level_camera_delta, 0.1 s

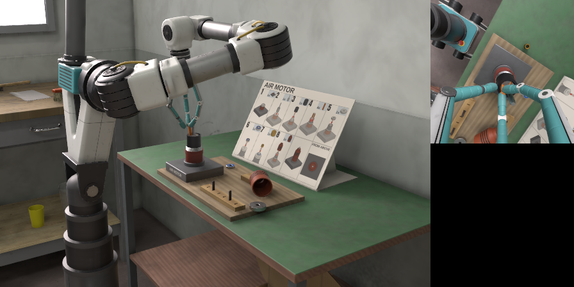R -86 421 1577, 9 99 6, 83 -11 55, 7, tips 0 -17 200, 6 3 200, -6 3 200. Camera 1424, 0 30 96, 100 0 0

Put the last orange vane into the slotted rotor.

R501506500499500502493t500499500i493499498m506500498
